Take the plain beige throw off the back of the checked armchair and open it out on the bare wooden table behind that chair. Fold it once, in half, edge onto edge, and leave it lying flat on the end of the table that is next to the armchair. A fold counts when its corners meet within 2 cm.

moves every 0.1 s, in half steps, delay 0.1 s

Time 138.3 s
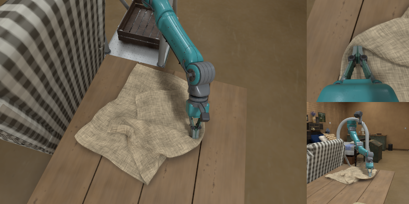C563 R545651299505576435400502495000

R498472502
R498446502500502498510
R494440502499508492507
R488450503499516486537
R480462505498528474500
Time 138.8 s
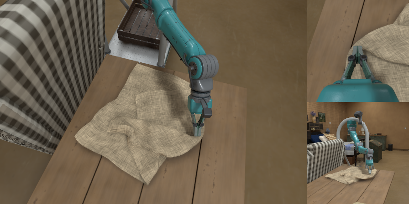C563 R544642299505575434400506499000

R474470502497538464540
R468480504495544458540
R466482503495548454540
R466486503496550452540
R466484503496550450540
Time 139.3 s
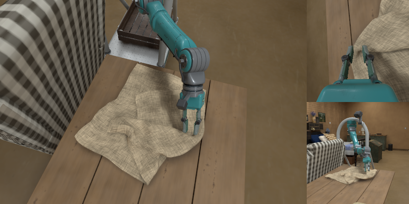C563 R536636299506571430417542535035

R466486503498550450540
R464486503500550450540
R464486503500550450540
R466486503500550450538
R466486505500548450500
